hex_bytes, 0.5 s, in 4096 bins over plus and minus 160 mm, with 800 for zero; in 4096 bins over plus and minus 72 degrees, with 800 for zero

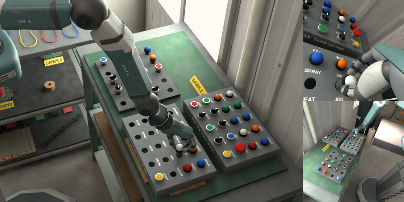R 122 1169 909, 0 100 0, 99 0 -13, 22, tips 15 28 124, 21 65 125, 3 64 125. Camera 1276, 2 72 69, 100 -2 0

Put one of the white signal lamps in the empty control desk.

80880D966800800800EEE800800800800800800800800800
